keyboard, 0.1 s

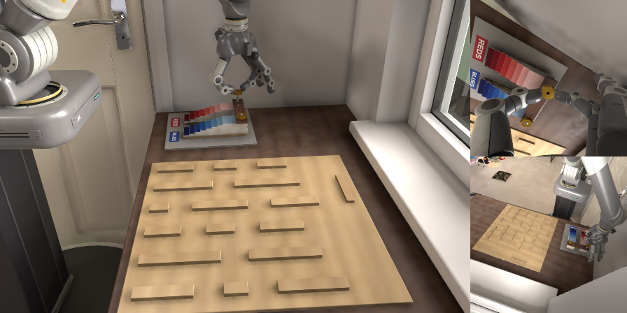R -3 458 1165, 0 100 3, 86 -1 51, 20, tips 0 -23 158, 30 95 177, 0 20 160, -30 94 176. Camera 548, -1 50 87, 100 2 0

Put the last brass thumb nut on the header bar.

> f4 x15
